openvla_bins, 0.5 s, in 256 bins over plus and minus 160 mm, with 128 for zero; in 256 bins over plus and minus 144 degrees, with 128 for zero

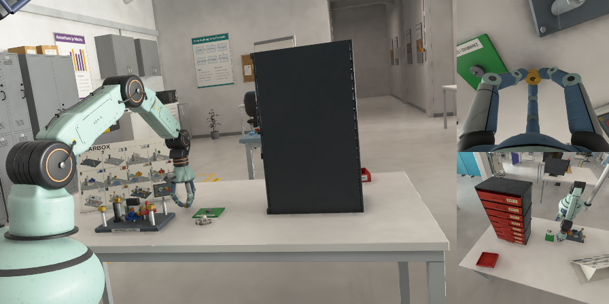R -162 198 1639, 12 98 15, -46 -8 89, 21, tips 0 -19 146, 17 9 146, -15 9 146. Base. Camera 472, -12 -98 -16

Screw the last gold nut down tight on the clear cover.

110 85 111 122 83 121 10 128 131 126 125 126 126 131 126 126 128 128 128
